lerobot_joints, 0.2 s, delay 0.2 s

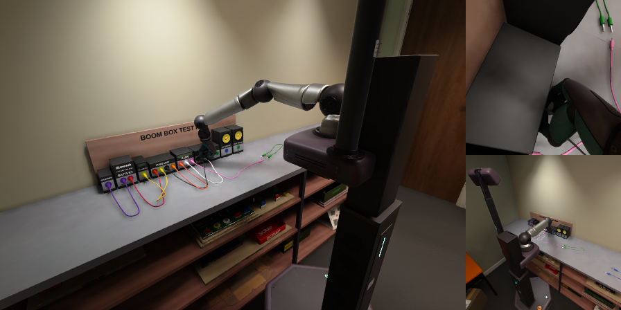R joints 0 88 52 47 107 -68 -29, 704 178 30, 25 41 -88, -18 -87 -46, 0, tips 15 36 105, 19 54 109, 6 46 62, -10 43 56, -22 42 50. Torso joints 805. Base. Camera -309 693 515, 75 -54 -38, -59 -81 -3
{"j1.pos": 0.5, "j2.pos": 88.1, "j3.pos": 51.5, "j4.pos": 46.6, "j5.pos": 107.0, "j6.pos": -67.9, "j7.pos": -29.5, "grip.pos": 0, "thumb_x.pos": 15.1, "thumb_y.pos": 36.2, "thumb_z.pos": 105.3, "index_x.pos": 18.7, "index_y.pos": 53.8, "index_z.pos": 109.3, "middle_x.pos": 6.5, "middle_y.pos": 45.6, "middle_z.pos": 61.9, "ring_x.pos": -10.3, "ring_y.pos": 42.9, "ring_z.pos": 55.6, "little_x.pos": -21.9, "little_y.pos": 41.6, "little_z.pos": 50.4, "t1.pos": 805.3, "forward.pos": 0.0, "left.pos": 0.0, "turn_left.pos": 0.0}

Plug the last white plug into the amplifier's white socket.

{"j1.pos": -0.7, "j2.pos": 89.3, "j3.pos": 52.0, "j4.pos": 42.2, "j5.pos": 107.7, "j6.pos": -69.2, "j7.pos": -31.3, "grip.pos": 1, "thumb_x.pos": 21.6, "thumb_y.pos": 62.2, "thumb_z.pos": 86.5, "index_x.pos": 25.8, "index_y.pos": 25.4, "index_z.pos": 83.4, "middle_x.pos": 6.5, "middle_y.pos": 45.6, "middle_z.pos": 62.0, "ring_x.pos": -10.5, "ring_y.pos": 43.4, "ring_z.pos": 54.9, "little_x.pos": -21.4, "little_y.pos": 41.6, "little_z.pos": 50.5, "t1.pos": 805.3, "forward.pos": 0.2, "left.pos": 0.0, "turn_left.pos": 0.0}
